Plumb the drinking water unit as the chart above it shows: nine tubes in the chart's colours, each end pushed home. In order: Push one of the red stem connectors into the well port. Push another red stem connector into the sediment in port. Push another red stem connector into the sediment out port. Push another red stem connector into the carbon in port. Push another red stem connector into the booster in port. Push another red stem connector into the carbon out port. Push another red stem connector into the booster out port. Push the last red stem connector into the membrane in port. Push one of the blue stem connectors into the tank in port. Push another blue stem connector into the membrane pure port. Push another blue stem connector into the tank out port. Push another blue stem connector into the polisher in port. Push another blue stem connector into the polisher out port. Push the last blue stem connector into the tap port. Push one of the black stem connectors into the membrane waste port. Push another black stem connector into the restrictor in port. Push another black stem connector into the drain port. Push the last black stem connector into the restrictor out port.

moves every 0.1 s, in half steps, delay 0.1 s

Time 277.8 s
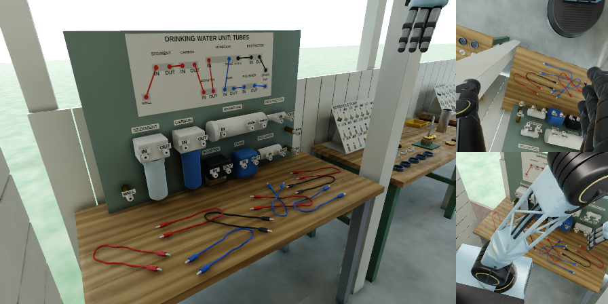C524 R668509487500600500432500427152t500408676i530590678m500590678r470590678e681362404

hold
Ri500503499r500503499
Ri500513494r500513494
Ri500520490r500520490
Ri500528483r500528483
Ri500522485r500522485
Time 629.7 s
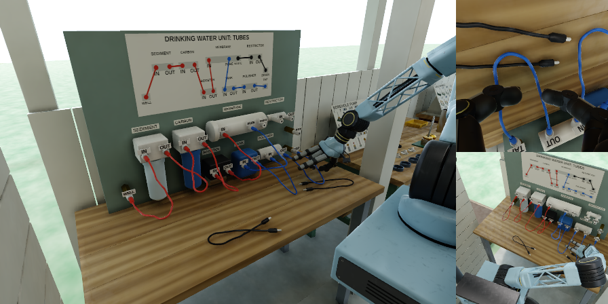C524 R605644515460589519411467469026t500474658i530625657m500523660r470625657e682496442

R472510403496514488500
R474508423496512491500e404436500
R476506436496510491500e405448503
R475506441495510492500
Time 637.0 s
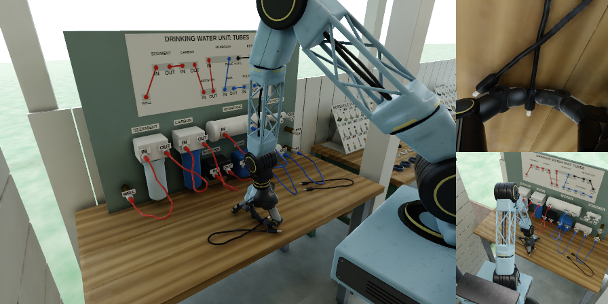C524 R536661449508599509430499572008t500482656i530628653m500514659r470621660e540482410

Ri500500499r500508493
Ri500497503r500502498
Ri500496504
hold
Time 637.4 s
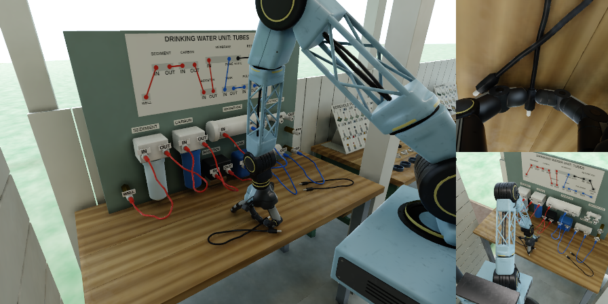C524 R536661449508599509430500572008t500482656i530627654m500514659r470627655e539482410

hold
hold
R501472498500498500500
R504442498500494500500
R507412492500482500500
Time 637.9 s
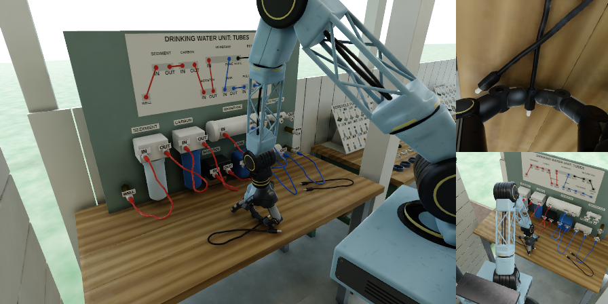C524 R536656448508599509429500570008t500482657i530626655m500513659r470627655e542477406

R512400488499472497500
R515394486499462497500
R519392481498456496500e584424431
R520392479498452496500e590430428
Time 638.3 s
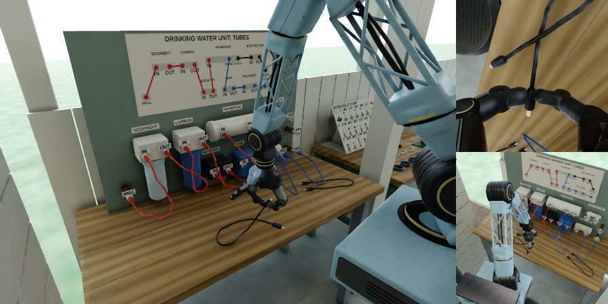C524 R538638446507599510416500554008t500482657i530626655m500513659r470627655e553466397

R518392478499450495500e600434432
R521394477499448495500e609440440
R523396481499448495500
R526400483499444495500
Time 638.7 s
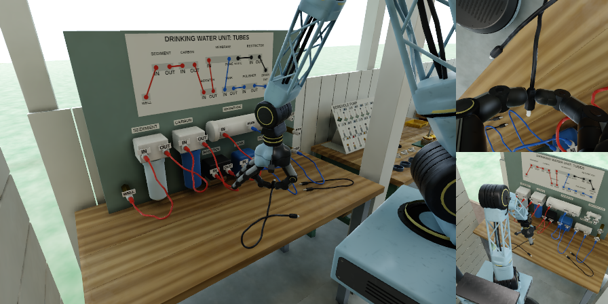C524 R543613441505599512401503517008t500482657i530626656m500513659r470627655e580450381

R535400488499442495500
R550406502500438493500
R567420520502432492500
R581446540503434490500
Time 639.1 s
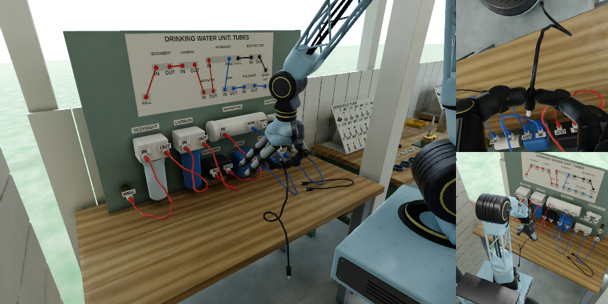C524 R551597440503599514402506479008t500482657i530626656m500513659r470627655e599444374

R591478558505444491500
R590508571504456493500
R582524580503464495500
R569528586502472497500
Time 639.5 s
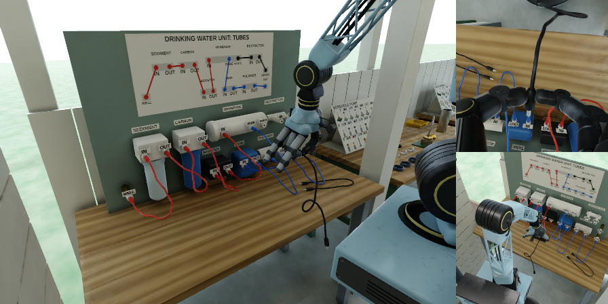C524 R570594454501599517419510442008t500482657i530626656m500513659r470627655e610443373

R552526592500480500500
R535520596496486502500
R517514606492492505500
R501508615489496507500
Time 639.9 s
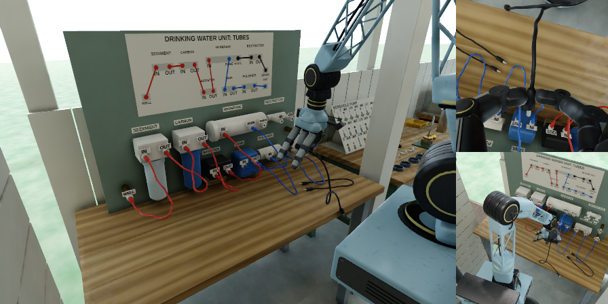C524 R578598473497599514426507433008t500482657i530626656m500513659r470627655e599446386

R480504619485500510500e438538603
R463498615484504511500
R452494611483508513500
R450492605483510513500
